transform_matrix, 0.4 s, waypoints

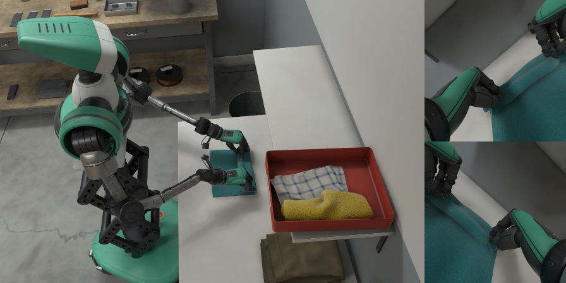R 528 -104 816, 38 7 -92, 91 15 39, 0, tips 15 37 125, 20 51 126, 4 52 126, -13 47 122, -28 49 109. L 535 64 817, 38 -11 -92, -90 19 -39, 0, tips 16 -36 126, 23 -50 126, 3 -52 127, -12 -47 122, -28 -49 110. Base. Camera 387 -1137 2241, 1 67 -74, 100 -8 -6
right matrix: -0.169 0.909 0.381 0.528 0.986 0.153 0.073 -0.104 0.008 0.388 -0.922 0.816; gripper: 0.000; thumb: 0.015 0.037 0.125; index: 0.020 0.051 0.126; middle: 0.004 0.052 0.126; ring: -0.013 0.047 0.122; little: -0.028 0.049 0.109
left matrix: -0.216 -0.900 0.378 0.535 -0.976 0.189 -0.108 0.064 0.026 -0.392 -0.920 0.817; gripper: 0.000; thumb: 0.016 -0.036 0.126; index: 0.023 -0.050 0.126; middle: 0.003 -0.052 0.127; ring: -0.012 -0.047 0.122; little: -0.028 -0.049 0.110
base: 0.000 0.000 0.000

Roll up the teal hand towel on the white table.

right matrix: -0.170 0.881 0.441 0.508 0.985 0.162 0.057 -0.104 -0.021 0.445 -0.896 0.814; thumb: 0.016 0.054 0.119; index: 0.020 0.040 0.122; middle: 0.004 0.046 0.124
left matrix: -0.210 -0.872 0.443 0.518 -0.978 0.188 -0.093 0.066 -0.002 -0.452 -0.892 0.816; thumb: 0.017 -0.056 0.119; index: 0.020 -0.039 0.122; middle: 0.004 -0.045 0.123
